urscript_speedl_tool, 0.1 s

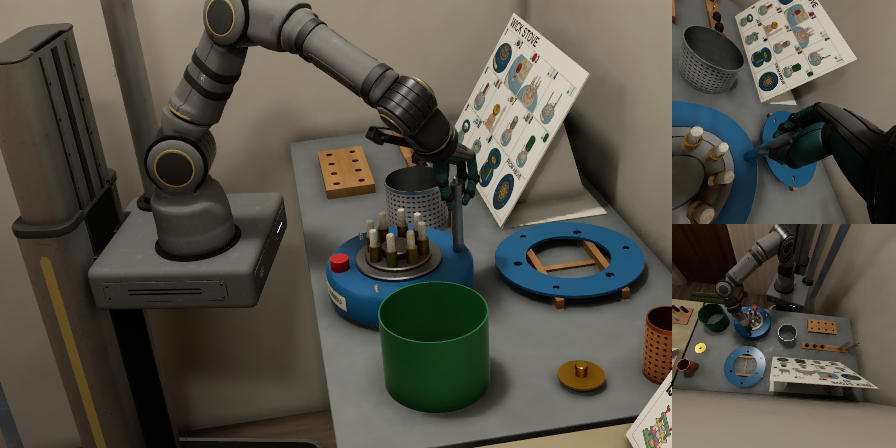R 122 586 1165, 0 100 0, 73 0 68, 11, tips 13 28 104, 20 52 105, 6 51 105. Base. Camera 734, -5 46 89, 99 10 0

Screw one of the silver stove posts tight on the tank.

speedl(in_tool([0.001, -0.003, -0.001, 0.01, 0.00, 1.92]), a=5)
rq_move(255)
set_thumb([0.003, 0.015, -0.011])
set_index([0.000, 0.000, 0.000])
set_middle([0.000, 0.000, 0.000])
set_base([0.000, 0.000, 0.00])
